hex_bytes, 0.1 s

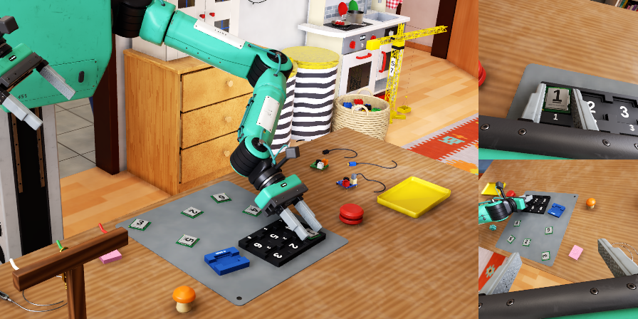R -324 453 1174, 75 65 -12, -28 15 -95, 110. L 184 732 1240, 62 53 -57, -67 0 -74, 36. Camera 1495, 2 42 91, 100 -5 0

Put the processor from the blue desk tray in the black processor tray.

8008008008008008000007F87FF805800800800B8D
